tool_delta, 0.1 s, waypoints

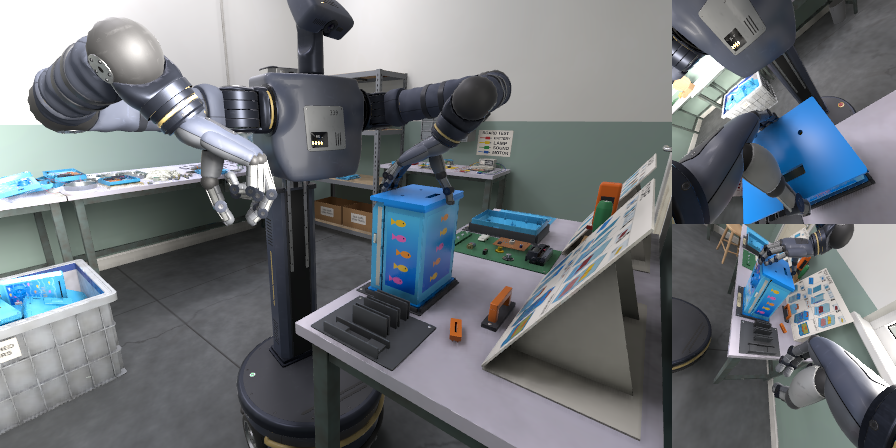R -135 128 460, 0 100 0, 95 0 31, 16, tips 15 32 124, 23 62 125, 6 63 125, -10 40 66, -21 39 59. L 177 163 720, 2 100 2, 76 0 -65, 96, tips 16 22 118, 21 -117 117, 5 -116 120, -12 -118 115, -29 -106 101. Base. Camera 381, 0 30 96, 100 1 0

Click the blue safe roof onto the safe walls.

R499501500500501499501t500499500i500500500m500501500r500500500l500500500 L500500504500501499500t497455506i499523506m500519503r500507503l500500500 B500500500
